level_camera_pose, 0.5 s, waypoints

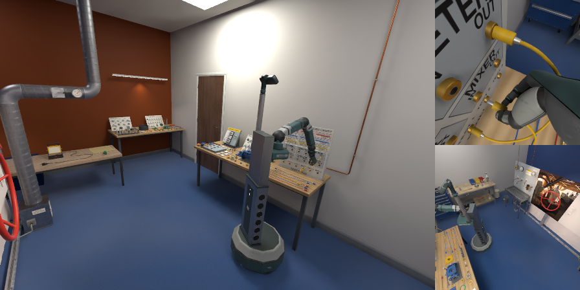R 1115 744 1945, -5 76 65, 57 56 -60, 4, tips 16 33 124, 16 58 126, 7 45 63. Base. Camera 1711, 2 28 96, 100 -5 0
R779686736495576565557556440004t500500500i500500500m500500500 B500500500

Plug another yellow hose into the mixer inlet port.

R781686738493576564560555441000t501509497i502491497
